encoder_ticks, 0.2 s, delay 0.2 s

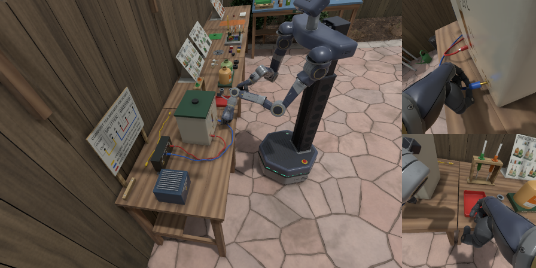R joints 30 14 -72 118 -21 -94 87, 441 -65 909, 29 33 -90, 76 -65 0, 15, tips 17 26 107, 17 68 108, 6 44 74, -10 40 66, -22 39 60. L joints -3 40 -36 64 -18 -88 107, 624 108 836, 31 -13 -94, -39 -92 0, 0, tips 16 -35 106, 19 -55 109, 7 -45 63, -11 -43 56, -22 -42 51. Torso joints 588. Base. Camera 777 1213 1868, 1 -71 -71, -98 13 -14
2395,2210,1229,3390,1805,975,3036,15,17,26,107,17,68,108,6,44,74,-10,40,66,-22,39,60,2014,2506,1639,2774,1846,1050,3263,0,16,-35,106,19,-55,109,7,-45,63,-11,-43,56,-22,-42,51,588,0,0,2048

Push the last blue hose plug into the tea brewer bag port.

2396,2210,1229,3390,1806,977,3035,15,18,26,107,17,68,108,6,44,74,-10,40,66,-21,39,60,1997,2520,1642,2766,1849,1038,3270,0,19,-49,99,22,-40,100,7,-45,63,-10,-43,56,-22,-42,51,588,0,0,2048
